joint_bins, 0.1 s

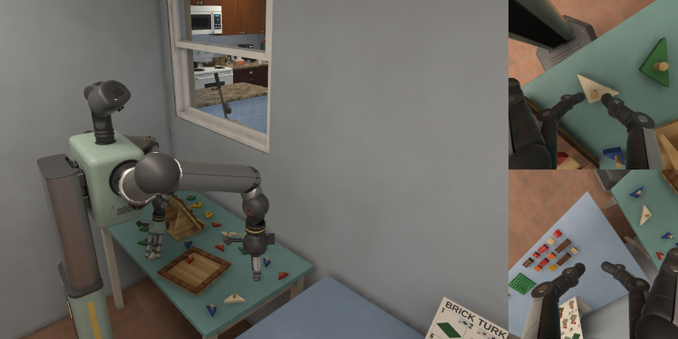R joints 24 124 -36 123 -66 21 50, 299 -542 344, 0 -1 -100, 50 87 -1, 24, tips 0 -21 145, 23 103 129, 0 20 147, -23 103 129. L joints 70 35 -118 125 -68 -23 57, 235 163 50, -21 3 -98, 49 87 -8, 24, tips 0 21 145, 23 -102 130, 0 -20 147, -23 -103 129. Torso joints 817. Base. Camera -247 -1267 1091, 54 73 -41, 80 -59 1

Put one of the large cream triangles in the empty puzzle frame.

128 128 128 128 128 128 128 49 128 128 128 128 128 128 128 128 128 128 128 128 126 128 127 125 130 127 125 49 128 128 128 128 128 128 128 128 128 128 128 128 128 128 128 128
